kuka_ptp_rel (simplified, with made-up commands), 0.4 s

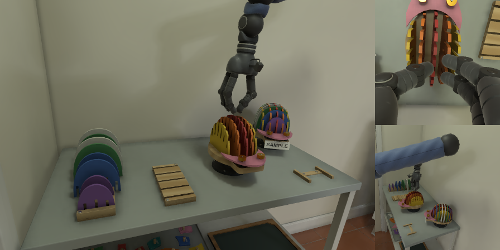R joints 123 47 -125 124 -66 12 101, 640 -256 1033, 3 7 -100, 46 88 8, 11, tips 0 -17 176, 15 16 178, -15 16 178. Torso joints 717. Camera 266 432 1216, 62 -72 -32, -75 -66 5

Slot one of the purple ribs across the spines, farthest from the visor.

PTP_REL {A1 -1.61, A2 -10.08, A3 3.11, A4 -3.51, A5 1.87, A6 3.11, A7 -11.46}
GRIP(13.8)
